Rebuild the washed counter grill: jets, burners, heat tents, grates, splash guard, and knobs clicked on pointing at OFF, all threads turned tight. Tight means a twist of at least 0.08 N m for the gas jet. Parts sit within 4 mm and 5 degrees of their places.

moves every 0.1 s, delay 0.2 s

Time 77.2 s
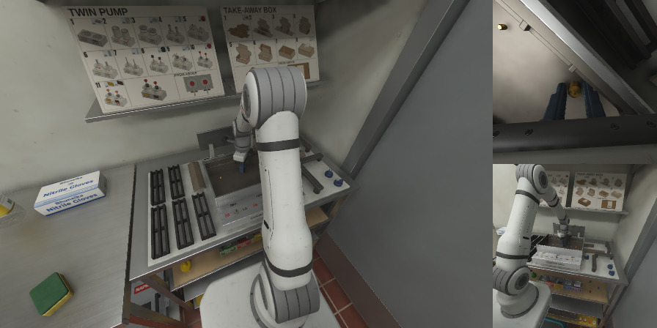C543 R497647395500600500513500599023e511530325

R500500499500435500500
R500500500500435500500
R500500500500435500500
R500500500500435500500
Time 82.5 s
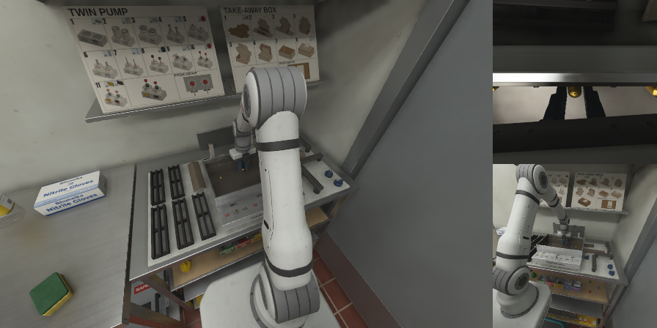C543 R497647395500600500588501548023e511530325

R500499499500436500500
R500500500500435500500
R500500500500435500500
R500500500500435500500
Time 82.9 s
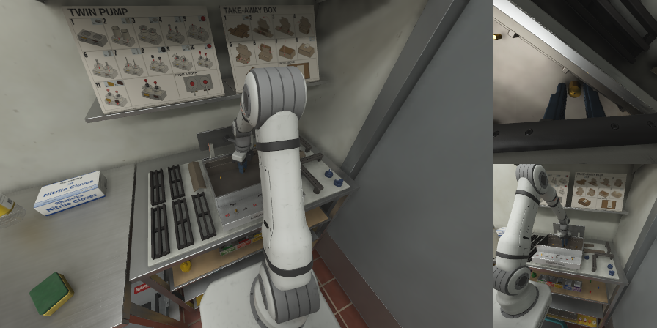C543 R497647395500600500524500597023e511530325

R500499500500435500500
R500500499500435500500
R500500500500435500500
R500500500500435500500
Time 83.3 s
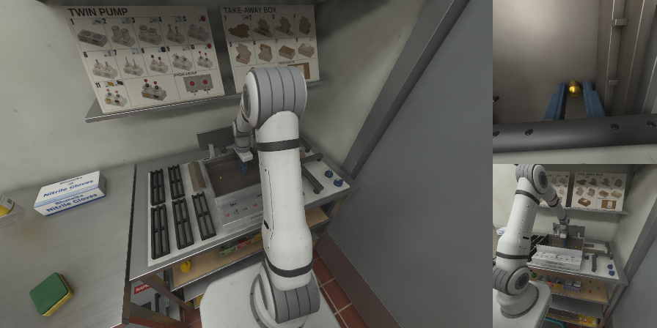C543 R497647395500600500439500579023e511530325

R500499500500435500500
R500500500499435500500
R500500500500435499500
R500500500500435500500
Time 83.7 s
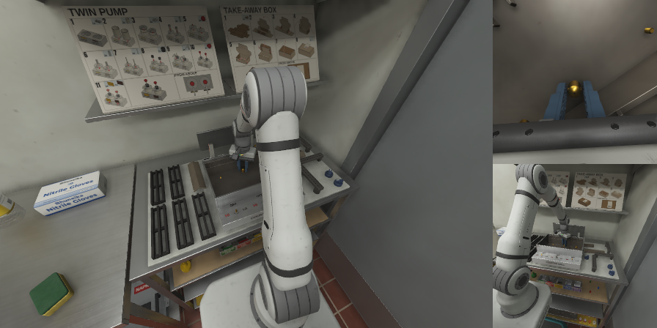C543 R497647395500600500400500502023e511530325

R500499499500435500500
R501499499500435500500
R500500500500435500500
R500500500500435500500
